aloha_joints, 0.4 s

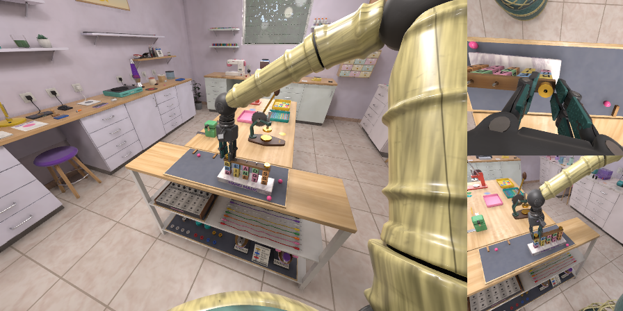R joints 141 21 34 105 -44 -58 90, 717 -116 158, -1 -1 -100, 71 70 -1, 33. Torso joints 493. Base. Head -12 36. Camera 136 -19 578, 79 -17 -59, -21 -98 0
[2.460, 0.373, 0.594, 1.826, -0.767, -1.017, 1.575, 0.30, 0.493, 0.000, 0.000, 0.000, -0.209, 0.627]

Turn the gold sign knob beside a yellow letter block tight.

[2.365, 0.486, 0.754, 1.831, -0.932, -1.123, 0.832, 0.30, 0.494, 0.000, 0.000, 0.000, -0.209, 0.627]
